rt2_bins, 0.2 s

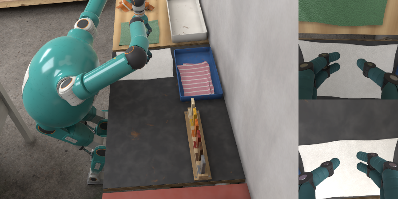R 384 75 112, -1 0 -100, -100 5 1, 31, tips 0 -25 146, 12 23 146, -12 23 147. L 392 297 113, -1 -1 -100, 100 -3 -1, 31, tips 0 24 145, 12 -23 147, -12 -23 147. Base. Camera 468 -1194 1201, -3 67 -74, 100 -4 -8

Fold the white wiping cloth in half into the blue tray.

0 126 126 111 128 128 130 131 128 121 128 128 135 128 128 135 128 124 125 111 128 128 129 132 128 135 128 128 121 128 128 121 128 128 128 128
